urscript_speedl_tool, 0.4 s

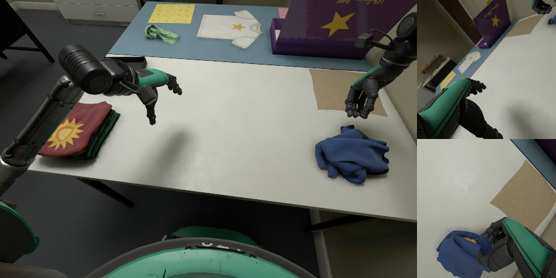R 440 407 348, -8 70 -71, 9 71 70, 33, tips 15 23 124, 21 71 125, 4 71 125, -13 71 122, -28 74 109. L -123 362 344, 5 100 8, -51 9 -86, 96, tips 15 13 123, 21 -106 124, 4 -106 126, -13 -107 121, -28 -104 103. Base. Head 6 51. Camera 1297, -1 84 54, 100 1 0

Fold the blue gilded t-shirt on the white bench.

speedl(in_tool([-0.003, 0.004, 0.047, 0.00, 0.00, 0.00]), a=5) # right
rq_move(166) # right
set_thumb([0.000, 0.000, 0.000]) # right
set_index([0.000, 0.000, 0.000]) # right
set_middle([0.000, 0.000, 0.000]) # right
set_ring([0.000, 0.000, 0.000]) # right
set_little([0.000, 0.000, 0.000]) # right
speedl(in_tool([0.000, 0.000, 0.000, 0.00, 0.00, 0.00]), a=5) # left
rq_move(0) # left
set_thumb([0.000, 0.000, 0.000]) # left
set_index([0.000, 0.000, 0.000]) # left
set_middle([0.000, 0.000, 0.000]) # left
set_ring([0.000, 0.000, 0.000]) # left
set_little([0.000, 0.000, 0.000]) # left
set_base([0.000, 0.000, 0.000])
set_head([0.00, 0.00])
